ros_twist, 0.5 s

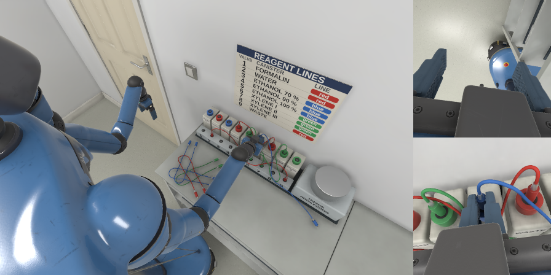R 710 -187 177, 88 0 -48, 0 -100 0, 12. L 501 427 161, 0 0 -100, 0 -100 0, 94. Base. Camera 109 -391 1065, 41 39 -82, 62 -78 -6

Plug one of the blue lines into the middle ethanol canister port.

right_twist: {linear: {x: 0.000, y: 0.000, z: 0.000}, angular: {x: 0.00, y: 0.00, z: 0.00}}
right_gripper: {position: 0.000}
left_twist: {linear: {x: 0.000, y: 0.000, z: 0.000}, angular: {x: 0.00, y: 0.00, z: 0.00}}
left_gripper: {position: 0.094}
cmd_vel: {linear: {x: 0.000, y: 0.000}, angular: {z: 0.000}}
